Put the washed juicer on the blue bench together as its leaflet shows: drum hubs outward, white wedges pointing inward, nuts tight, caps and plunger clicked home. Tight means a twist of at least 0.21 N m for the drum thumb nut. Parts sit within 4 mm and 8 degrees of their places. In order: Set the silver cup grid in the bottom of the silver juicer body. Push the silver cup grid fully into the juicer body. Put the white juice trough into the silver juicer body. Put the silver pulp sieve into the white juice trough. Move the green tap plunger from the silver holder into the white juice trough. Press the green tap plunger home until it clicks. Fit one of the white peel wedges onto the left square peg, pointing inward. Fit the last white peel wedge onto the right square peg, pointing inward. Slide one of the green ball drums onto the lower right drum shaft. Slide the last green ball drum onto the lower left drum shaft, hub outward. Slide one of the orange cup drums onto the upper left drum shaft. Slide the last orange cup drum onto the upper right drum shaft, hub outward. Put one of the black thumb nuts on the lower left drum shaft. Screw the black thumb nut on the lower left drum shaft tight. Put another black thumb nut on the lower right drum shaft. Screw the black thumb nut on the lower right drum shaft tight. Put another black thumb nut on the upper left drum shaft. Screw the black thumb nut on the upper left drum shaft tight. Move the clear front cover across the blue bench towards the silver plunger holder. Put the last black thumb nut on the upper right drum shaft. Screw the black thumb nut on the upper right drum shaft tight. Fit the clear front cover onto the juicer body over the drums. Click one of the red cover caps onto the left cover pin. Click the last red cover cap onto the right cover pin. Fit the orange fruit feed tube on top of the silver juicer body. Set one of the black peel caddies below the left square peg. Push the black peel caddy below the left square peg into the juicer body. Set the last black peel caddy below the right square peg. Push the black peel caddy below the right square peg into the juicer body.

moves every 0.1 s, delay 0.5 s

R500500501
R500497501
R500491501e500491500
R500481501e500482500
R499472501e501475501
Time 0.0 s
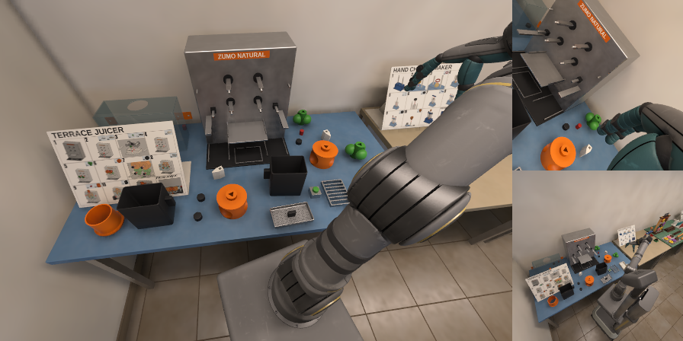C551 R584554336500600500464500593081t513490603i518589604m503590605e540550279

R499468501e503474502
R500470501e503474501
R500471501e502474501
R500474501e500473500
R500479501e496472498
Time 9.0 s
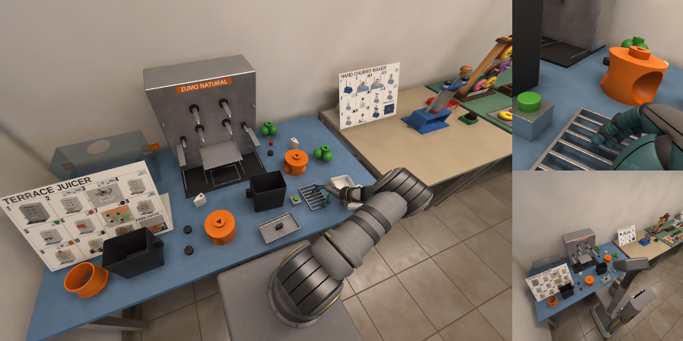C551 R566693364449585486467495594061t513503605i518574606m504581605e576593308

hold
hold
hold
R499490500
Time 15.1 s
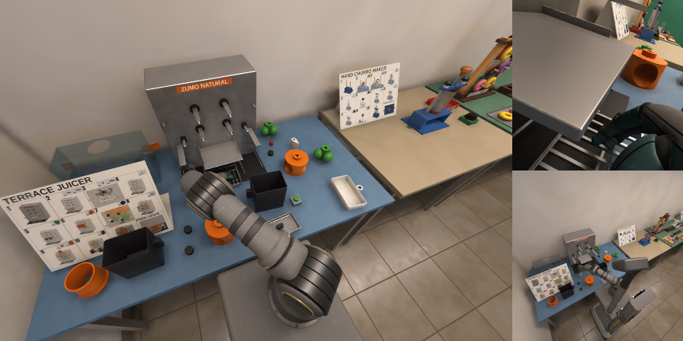C551 R459688388490589545594494533061t513504605i517574606m503581605e476597308

R500503500
hold
hold
Rt500528496
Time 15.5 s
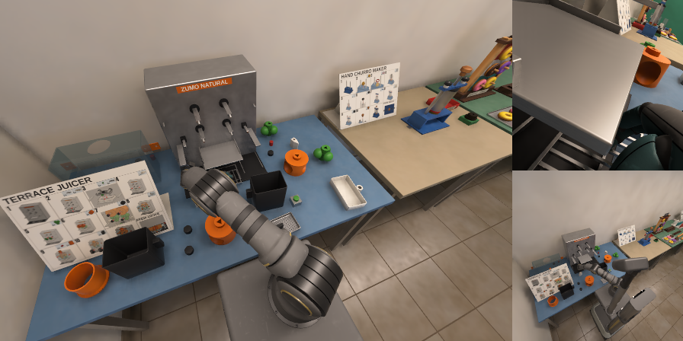C551 R459688388490591540594496533061t513504605i517574606m504581605e477598311

hold
hold
Rt500515500i500490500m500494500
R501500501t501500500i500501500m500499500
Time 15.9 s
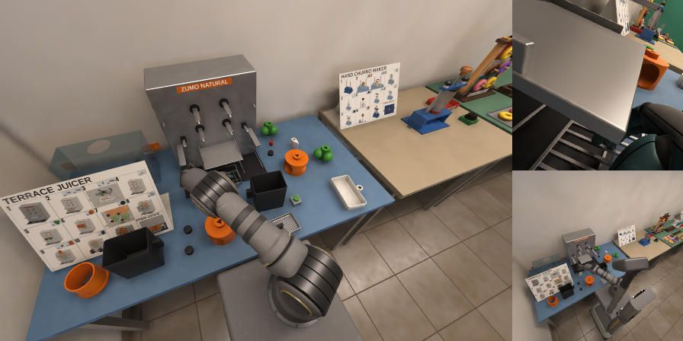C551 R459689388493592539594493533061t513504605i517574606m504581605e477600311

Rt500499500m500501500
Rt500499500i500502500m500502500
Rt500498500i500503500m500502500
R502498500t500498500i500504500m500503500
R503492497t500493500i500507500m500507500
R504486492t500494500m500508500
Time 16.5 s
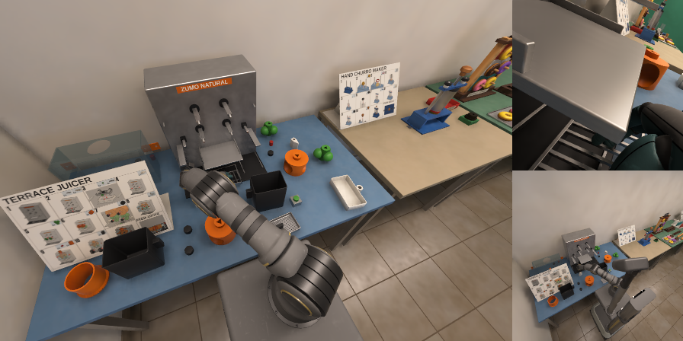C551 R459689388493592539594493533062t513503605i517574606m504581605e477600311

R505485483502500501500t500497500m500508500
R506489473503500501500m499506499
R506497465505500502500m500499500
R506504462505500502500t499500500m500495500
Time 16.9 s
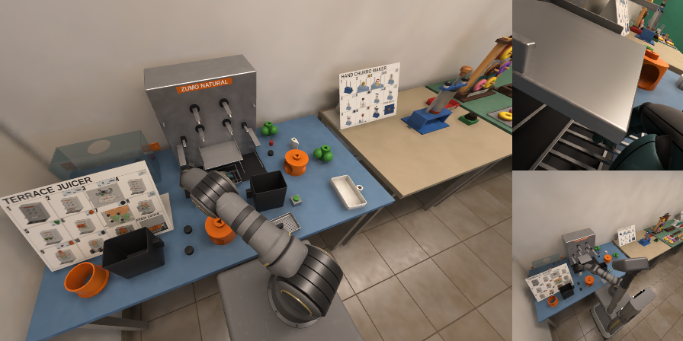C551 R460689388493592539594493533068t513500604i518578606m504584605e477600311

R505511467505500502500m500493500e485496471
R503516476505500502500m500494500e484506475
R500517490m500496500e486515484
R498515503e491518496
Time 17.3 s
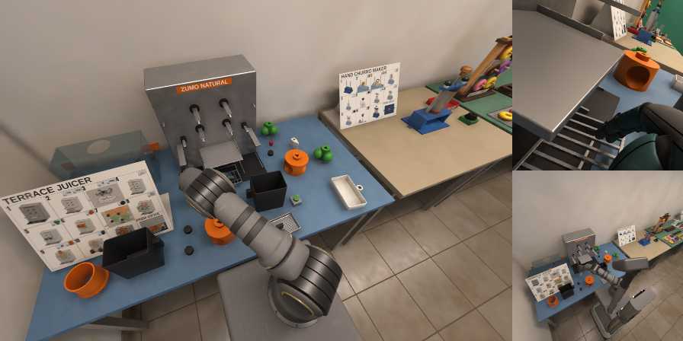C551 R461685382492591541594493533080t513495605i518583606m503592605e476593307

R494511514e494520503
R493507522e496521507
R491504526e497523509
R491503528e501521513
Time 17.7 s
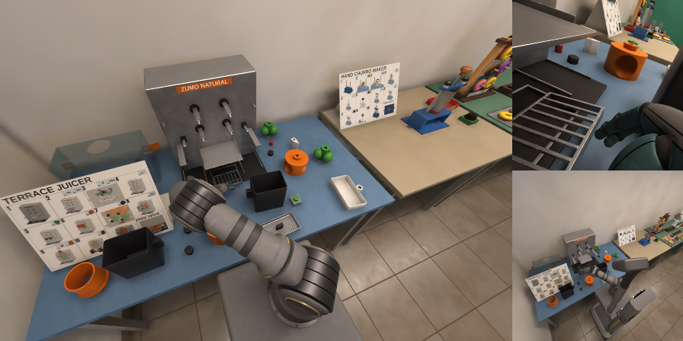C551 R462688372490588547594493533076t512495604i518583606m503585605e472590298

R492502523
R495501517
R497501509i501500499
R500499502500500500500
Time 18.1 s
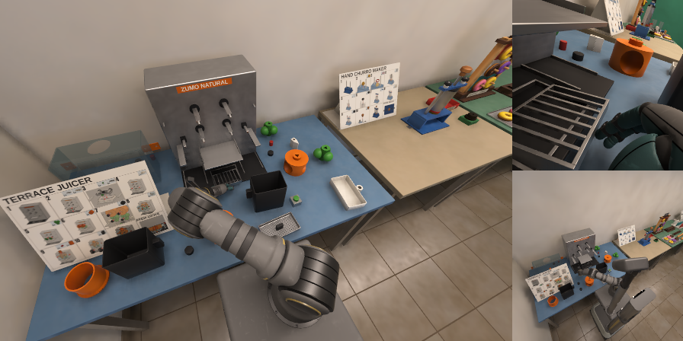C551 R460692377490587547594493533076t512495604i517583606m504583605e469596298

R504491490495500498500
R508482479491500496500t500501500i503500500
R508482479491499496500i501500501
R506488486
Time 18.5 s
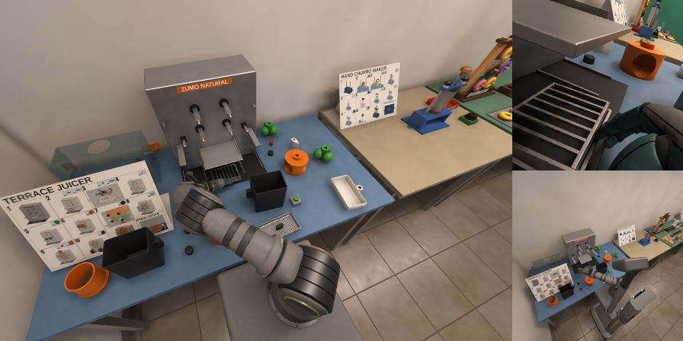C551 R457693383490588547594493533076t512495604i516583605m504583605e470602301

R503495495497500499500
hold
Ri499500500
hold
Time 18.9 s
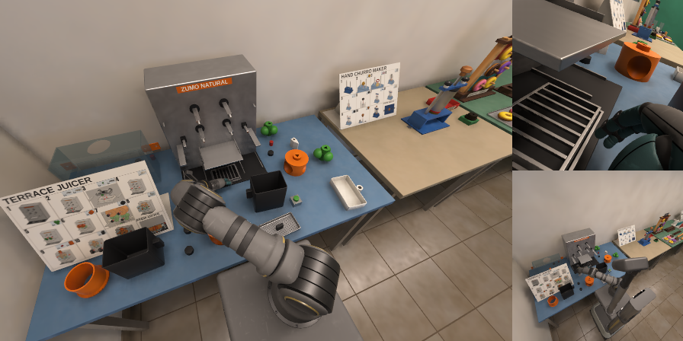C551 R459690380492590542594493533075t512495604i518583605m504583605e470599301

R503491495495498497500t500506500i500495500m500495500
R508475486486495492500t500512500i500489500m500489500
R514458480477492488500t500512500i500489500m500488500
R518447480471490487500t500502500i500500499m500499500
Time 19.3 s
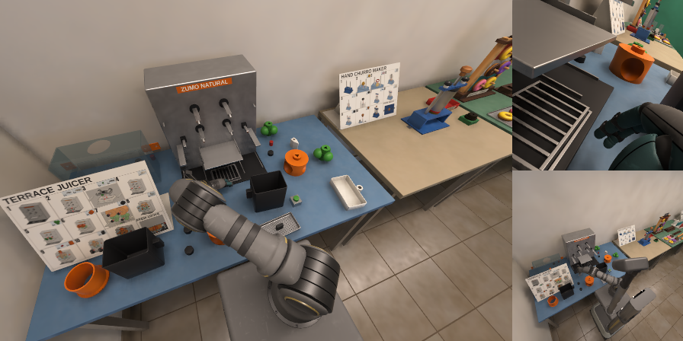C551 R460688377493592539594493534075t512496604i518583606m504583605e471594300

R521443483467489488500t501514499i500492499m500495499
R524443487466488490500t500503500i500496500m500497500
R526444489465487492500t500510499i500493500m500495499
R527447491465486495500t500496500i500501500m500499500
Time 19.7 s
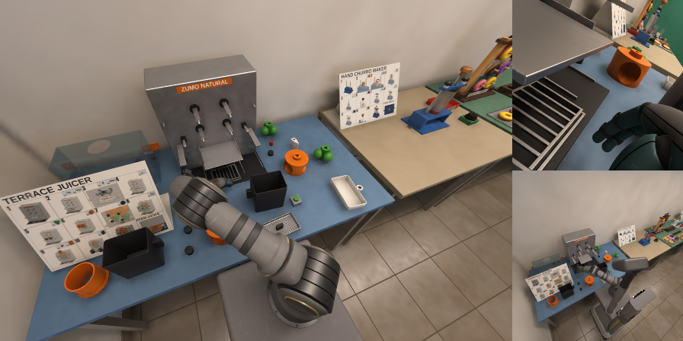C551 R461684375497595531592491537059t513504605i518575606m504576605e472591300

R529450492464485498500t500496500i500501500
R530454494465484501500
R532458495465483503500
R533461495466483506500
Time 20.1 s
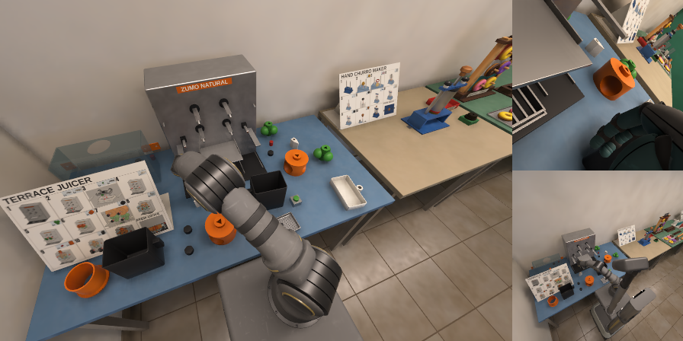C551 R468666368508600496586495551045t513512604i518569605m504570605e482578302

R534465495467482508500
R535468495469482511500
R536472496470481514500
R537475496472481516500
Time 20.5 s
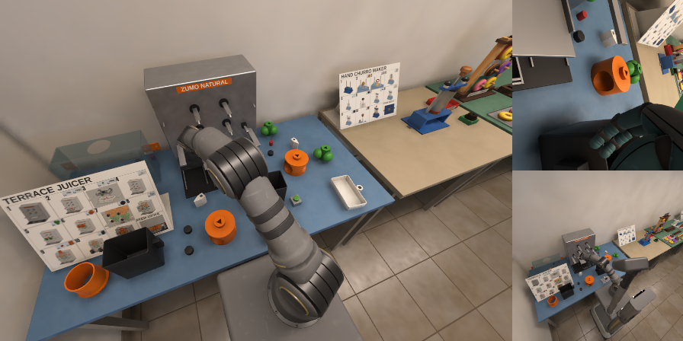C551 R477650364514591460576516563047t513509604i518569605m504570605e492570305

R538478497474480518500
R538482497476480520500
R539485497478479523500
R540488497480479524500
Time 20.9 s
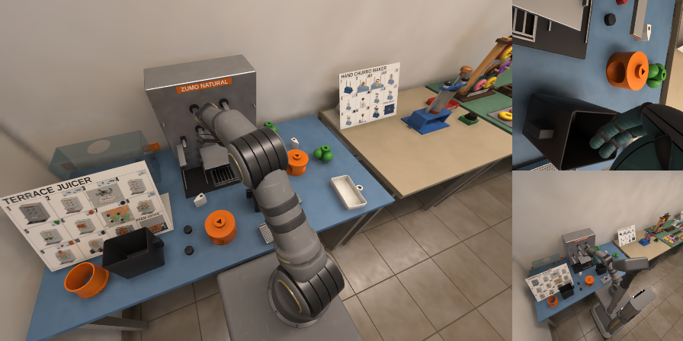C551 R488638361518572433560546566048t513509604i518569605m504570605e501566308

R541492496482479526500
R541495496485479527500
R542498496487478528500
R542501497490478529500
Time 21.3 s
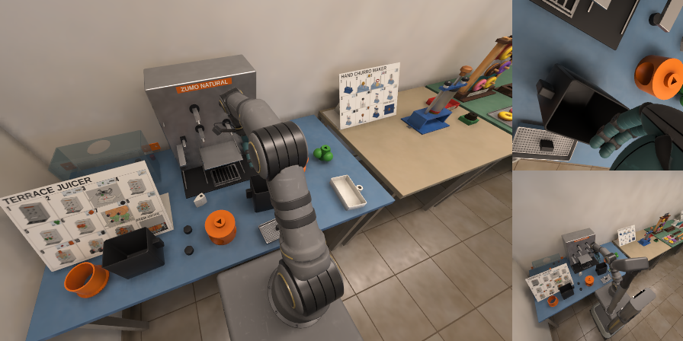C551 R500630360521554419533574558048t513509604i518569605m504570605e509564311

R543505497493478530500
R543508497496478530500
R544512496499478530500
R544515496502478530500
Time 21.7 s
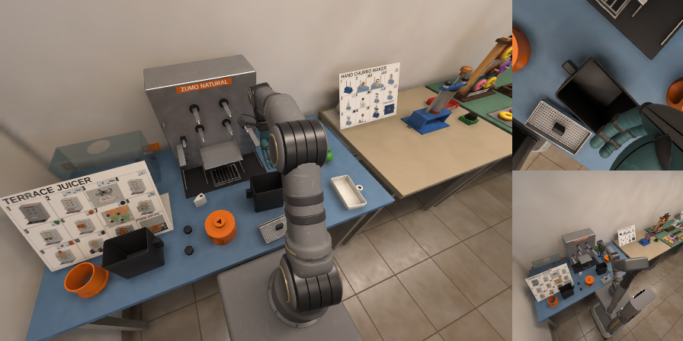C551 R514627358527545415495589545048t513509604i518569605m504570605e518564312

R545518496504479530500
R545522496507479530500
R545525496509479530500
R545529495512479529500
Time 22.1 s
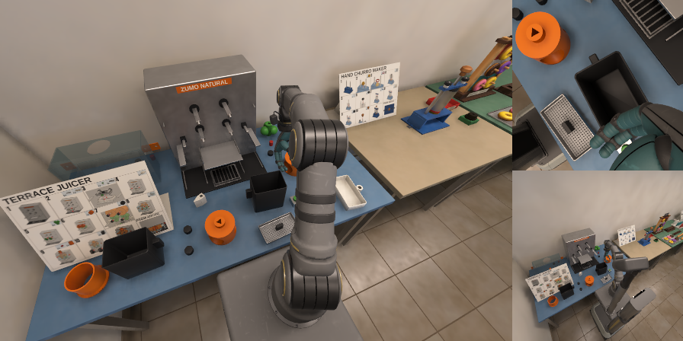C551 R528629357532548418456584532048t513509604i518569605m504570605e527564314

R545533495514479528500
R545537494517479527500
R544541494519480525500
R543545494521480524500
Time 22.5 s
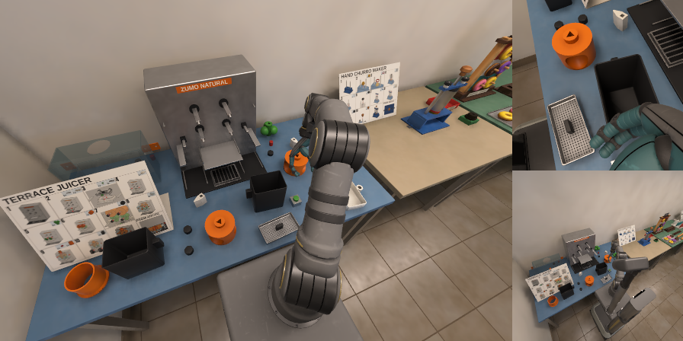C551 R543636356532563429424561520048t513509604i518569605m504570605e536565314

R541549494523481522500
R540552493525481521500
R536554493526482519500
R530555492527482518500
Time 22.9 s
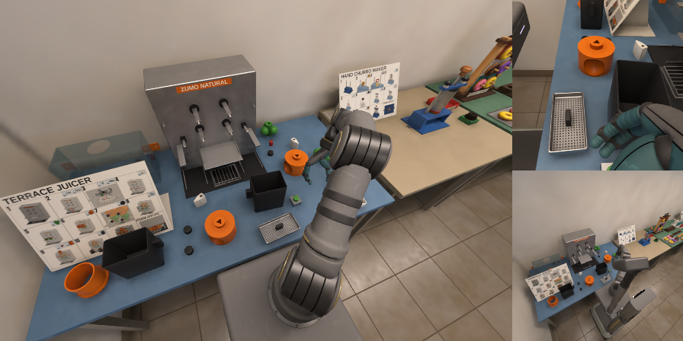C551 R557648355523582447405531507048t513509604i518569605m504570605e547569314

R521546494524485513500
R512529496516491508500
hold
R501503500
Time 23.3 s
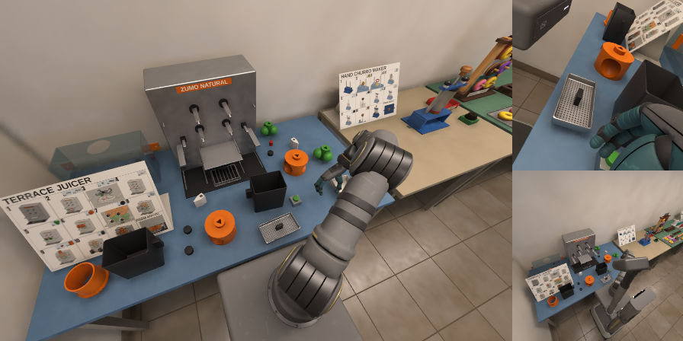C551 R570664354508596474401505491048t513509604i518569605m504570605e560576313

hold
hold
hold
hold
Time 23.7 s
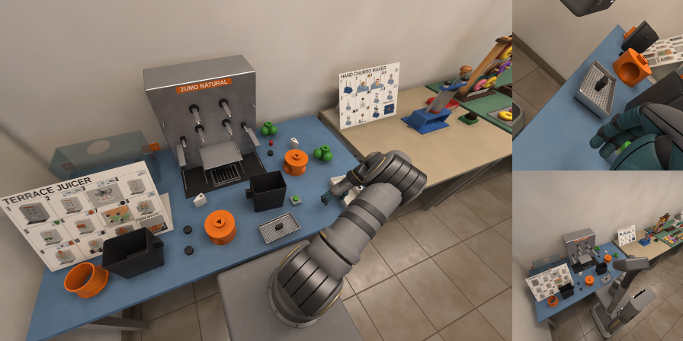C551 R576678353495600498403495476048t513509604i518569605m504570605e570586311

R499500500
R498500500
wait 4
B501497500
B503487499
